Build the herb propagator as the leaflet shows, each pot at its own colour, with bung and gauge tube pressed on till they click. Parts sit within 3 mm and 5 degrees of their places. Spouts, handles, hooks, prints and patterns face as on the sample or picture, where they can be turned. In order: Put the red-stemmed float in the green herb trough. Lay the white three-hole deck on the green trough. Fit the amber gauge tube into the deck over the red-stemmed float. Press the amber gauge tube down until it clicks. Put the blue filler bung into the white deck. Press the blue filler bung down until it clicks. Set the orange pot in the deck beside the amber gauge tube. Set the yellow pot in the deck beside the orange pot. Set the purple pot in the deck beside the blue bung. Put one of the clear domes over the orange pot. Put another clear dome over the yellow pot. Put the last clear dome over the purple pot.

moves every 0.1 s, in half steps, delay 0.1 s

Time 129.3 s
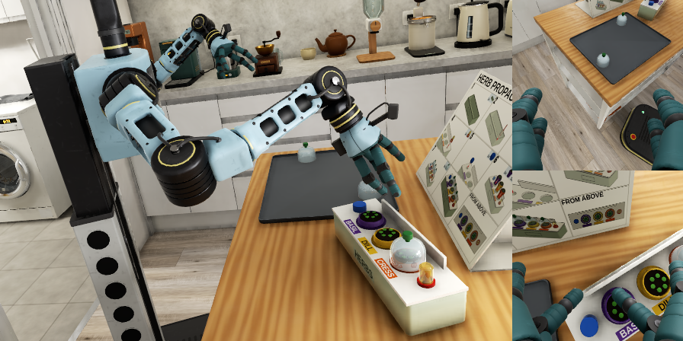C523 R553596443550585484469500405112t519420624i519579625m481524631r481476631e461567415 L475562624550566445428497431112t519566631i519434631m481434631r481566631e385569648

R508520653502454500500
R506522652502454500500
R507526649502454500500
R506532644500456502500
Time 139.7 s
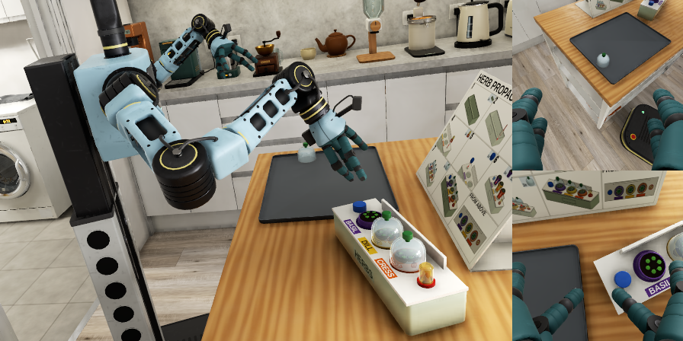C523 R540595459550586487476500403112t519420624i519579625m481524631r481476631e460568414 L475562625550566445428497431112t519566631i519434631m481434631r481566631e385569648

R474514648502456500500e545548562
R474512648502456500500e547544570
R472512648500458500500e547540574
R472514648502458500500e546536578
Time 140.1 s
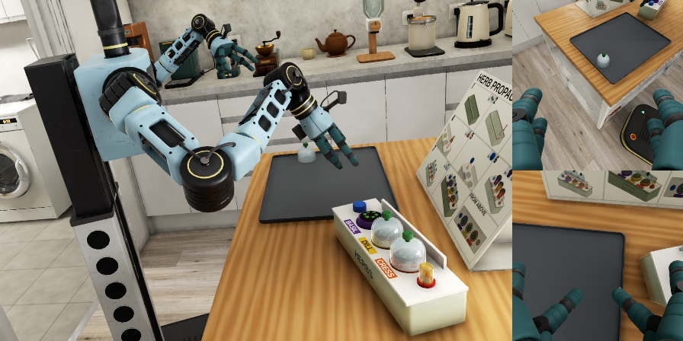C523 R536597486552586501502500400112t519420624i519579625m481524631r481476631e467576424 L475562625550566445428497431112t519566631i519434631m481434631r481566631e385569648

R474514648502458500500e543532581
R474514648502456500500e541528584
R474514646502456500500e538522588
R474514646502456500500e534518589
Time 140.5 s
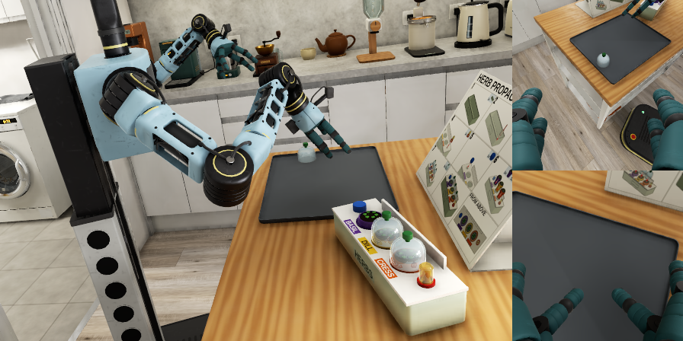C523 R532600509550586512525500403112t519420624i519579625m481524631r481476631e474581436 L475562625550566445428497431112t519566631i519434631m481434631r481566631e385569648

R474512646502454500500e532512589
R474512646502456500500
R474514646502458498500
R474516646502458498500
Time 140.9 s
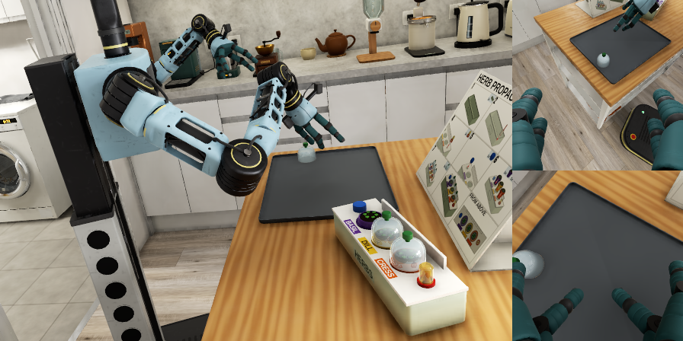C523 R528602533546586524547500412112t519420624i519579625m481524631r481476631e480584451 L475562625550566445428497431112t519566631i519434631m481434631r481566631e385569648

R474518644502460500500
R475520640502460500500e513494595
R477522629502464500500e508490590
R482522604502474500500
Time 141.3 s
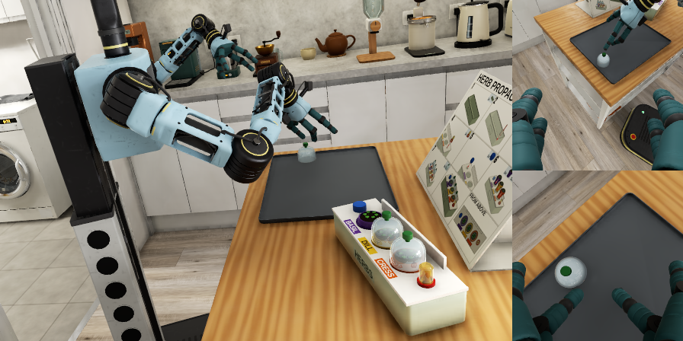C523 R525605556540586533564499424112t519420624i519579625m481524631r481476631e483584467 L475562625550566445428497430112t519566631i519434631m481434631r481566631e385569648

R486522572
R492516540
hold
hold
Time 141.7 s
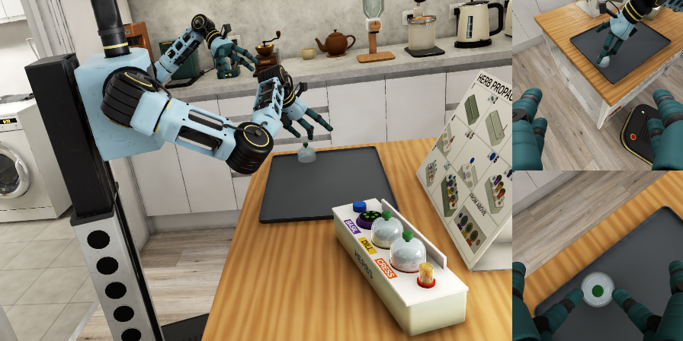C523 R523608567537586536571499429112t519420624i519579625m481524631r481476631e483583476 L475562625551566445428497431112t519566631i519434631m481434631r481566631e385569647

hold
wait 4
R501498496
hold
hold
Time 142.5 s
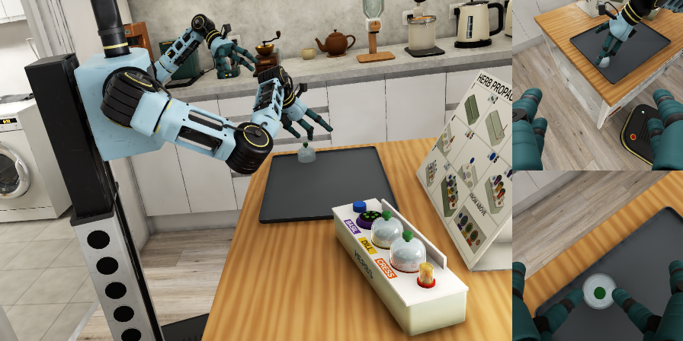C523 R523609568537585537571500430112t519420624i519579625m481524631r481476631e483583477 L475562625551566445428497431112t519566631i519434631m481434631r481566631e385569647

hold
hold
R499512496
R499524494
R499534494
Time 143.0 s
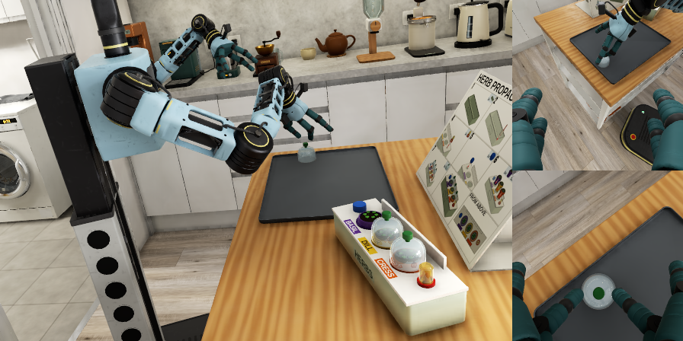C523 R523609568537585537571500429112t519420624i519579625m481524631r481476631e483583477 L475562625551566445428497431112t519566631i519434631m481434631r481566631e385569647

R497534496
R497524496
R498512498
hold
